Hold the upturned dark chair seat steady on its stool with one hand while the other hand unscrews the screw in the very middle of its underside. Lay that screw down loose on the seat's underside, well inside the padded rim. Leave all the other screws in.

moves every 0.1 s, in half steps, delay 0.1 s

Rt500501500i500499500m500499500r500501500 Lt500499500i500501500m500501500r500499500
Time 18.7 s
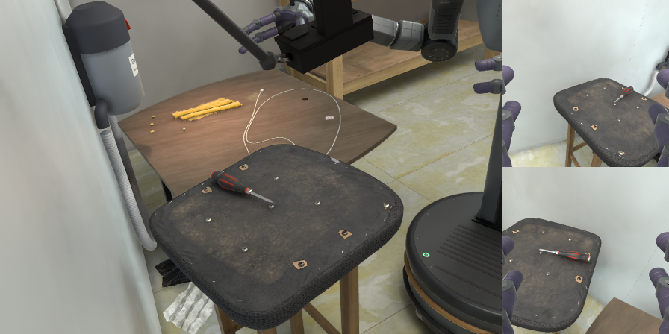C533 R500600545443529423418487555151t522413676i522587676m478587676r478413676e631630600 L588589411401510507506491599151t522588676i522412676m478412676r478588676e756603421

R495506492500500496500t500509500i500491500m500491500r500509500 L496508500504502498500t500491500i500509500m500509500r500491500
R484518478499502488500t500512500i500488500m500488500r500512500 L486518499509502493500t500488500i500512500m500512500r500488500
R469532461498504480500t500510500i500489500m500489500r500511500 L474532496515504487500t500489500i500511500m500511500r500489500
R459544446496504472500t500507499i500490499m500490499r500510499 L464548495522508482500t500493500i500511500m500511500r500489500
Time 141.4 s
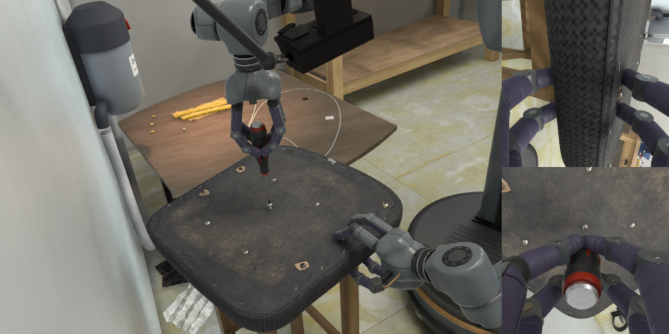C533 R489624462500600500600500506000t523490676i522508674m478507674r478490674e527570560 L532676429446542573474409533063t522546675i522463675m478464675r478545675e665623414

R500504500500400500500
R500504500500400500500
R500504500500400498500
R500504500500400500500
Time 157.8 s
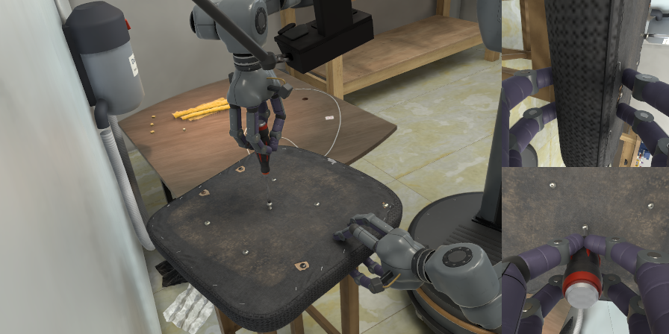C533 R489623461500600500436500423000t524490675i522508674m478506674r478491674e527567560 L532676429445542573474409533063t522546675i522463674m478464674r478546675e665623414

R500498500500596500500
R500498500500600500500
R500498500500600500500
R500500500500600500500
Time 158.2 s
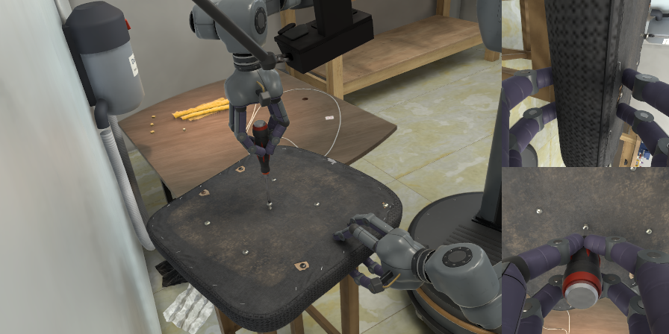C533 R489623461500600500402500480000t524490675i522508674m478507674r478491674e527567560 L532676429445542573474409533063t522546675i522463674m478464674r478546675e665623414

R500500500500600500500
R500498500500598500500e500494502
R500498500500598500500
R500498500500600500500
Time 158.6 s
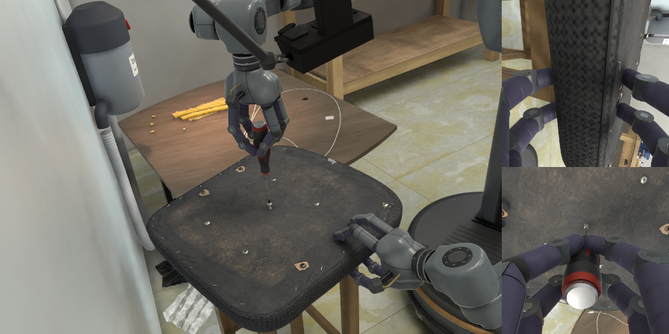C533 R489623461500600500415500552000t524490675i522508674m478507674r478491674e527567560 L532676429445542573474409533063t522546675i522463675m478464674r478546675e665623414

R500500500500600500500
R500500500500600500500
R500500500500598500500
R500498500500598500500
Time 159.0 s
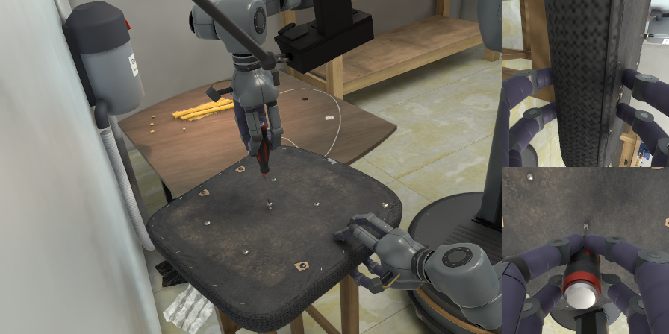C533 R489623461500600500475500597000t524490675i522508674m478507674r478491674e527568560 L532676429445542573474409533063t522546675i522463675m478464674r478546675e665623414

R500498500502600500500
R502500500502600500500
R502500500500600500500
R500498500500598500500
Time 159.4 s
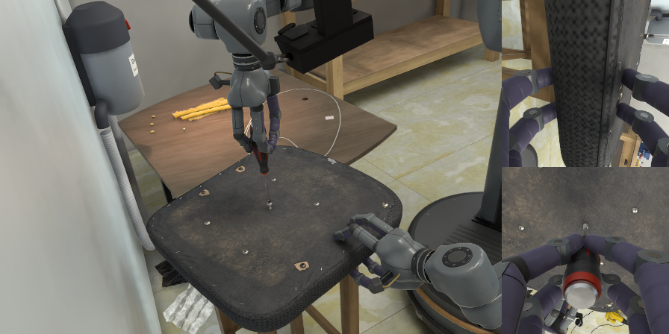C533 R489623461500600500548500588000t524490675i522508674m478507674r478491674e527569559 L532676429445542573474409533063t522546675i522463675m478464674r478546675e665623414

R500498500500598500500
R500500500500600500500
R500500500500600500500
R500500500500600500500
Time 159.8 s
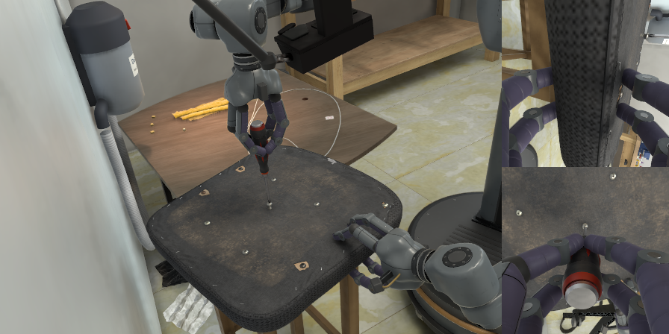C533 R489623461500600500595500531000t524490675i522508674m478507674r478491674e527570559 L532676429445542573475409533063t522546675i522463675m478464674r478546675e665623414

R500498500500600500500
R500498500500598500500
R500498500500598500500e500494502
R500500500500600500500
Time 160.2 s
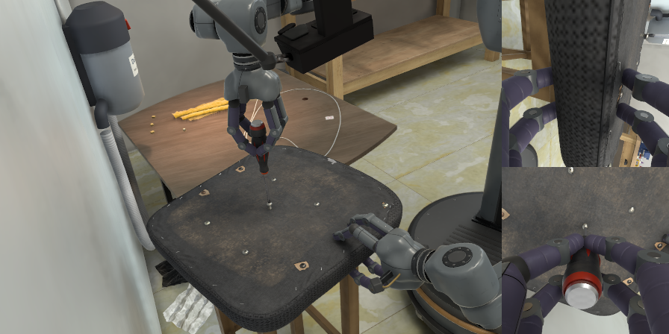C533 R489623461500600500590500457000t524490675i522508674m478507674r478491674e527571559 L532676429446542573474409533063t522546675i522463675m478464674r478546675e665623414

R500498500500600500500
R502500500500600500500
R500500500500600500500
R500502500500598500500
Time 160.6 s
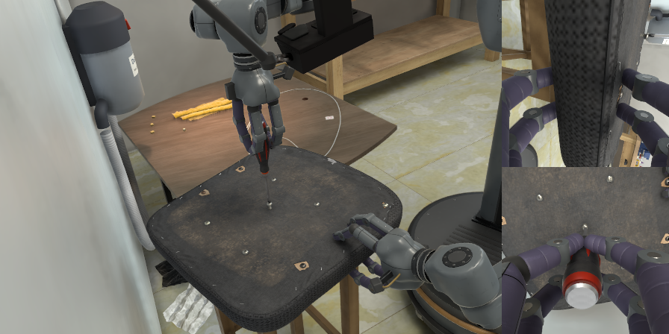C533 R489623461500600500536500407000t524490675i522508674m478507674r478491674e527571559 L532676429446542573475409533063t522546675i522463675m478464674r478546675e665623414

R500502500500574500500
R500502500500500500500
R500504500500430500500
R500504500500404500500
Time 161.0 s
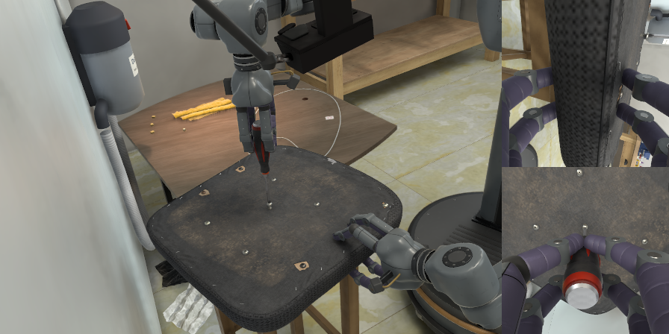C533 R489623461500600500494500400000t524490675i522508674m478506674r478490674e527571559 L532676429445542573475409533063t522546675i522463675m478464674r478546675e665623414

R500504502500400498500
R500504502500398498500
R500504500500398500500
R500504500500400500500
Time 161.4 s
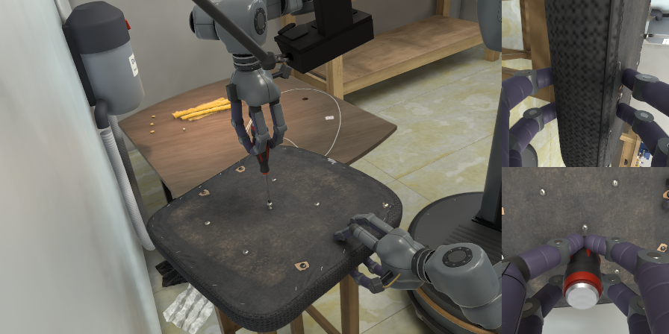C533 R489623461500600500563500422000t524490675i522508674m478506674r478491674e527571559 L532676429445542573474409533063t522546675i522463675m478464674r478546675e665623414

R500504500500400500500
R500504500500398500500
R500504500500398500500t498509496
R500504500500400500500
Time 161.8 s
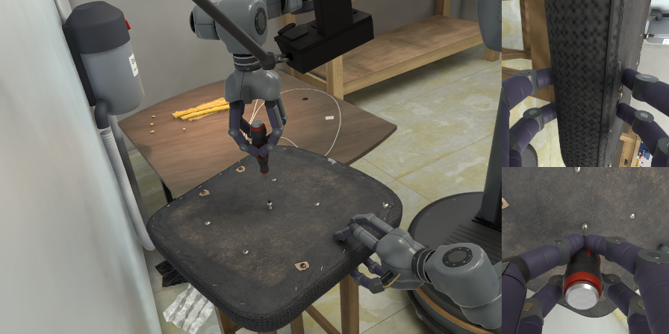C533 R489623461500600500599500487000t524490675i522508674m478506674r478490674e527570559 L532676429445542573474409533063t522546675i522463675m478464674r478546675e665623414

R500504500500400500500
R500504500500398500500
R500504500500398500500
R500504500500400500500
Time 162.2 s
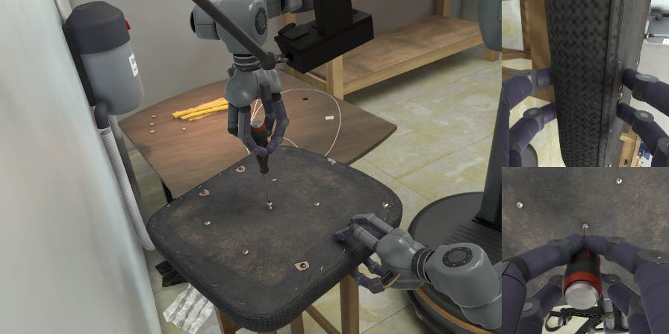C533 R489623461500600500581500559000t523490675i522508674m478506674r478490674e527570559 L532676429445542573474409533063t522546675i522463675m478464674r478546675e665623414

R500504500500400498500
R500504500500398498500
R500504500500398500500e500490504
R500504500500400500500
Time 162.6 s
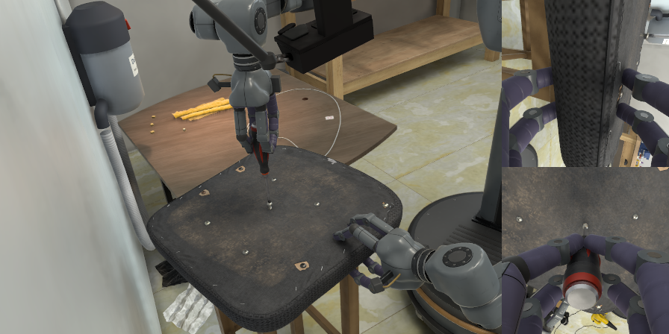C533 R489623461500600500518500598000t523490675i522508674m478506674r478490674e527569559 L532676429445542573474409533063t522546675i522463674m478464674r478546675e665623414

R500504502500400500500
R500504500500400500500
R498504500500400500500
R498504500500400498500
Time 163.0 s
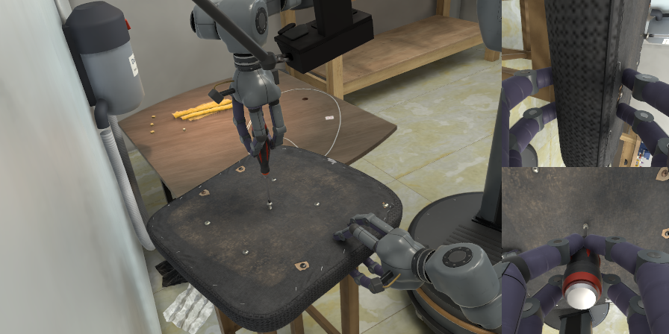C533 R489623461500600500445500584000t523490675i522508674m478506674r478490674e527568560 L532676429445542573474409533063t522546675i522463675m478464674r478546675e665623414

R500504502500400498500
R500504502500398500500
R500504500500398500500
R498504500500400500500
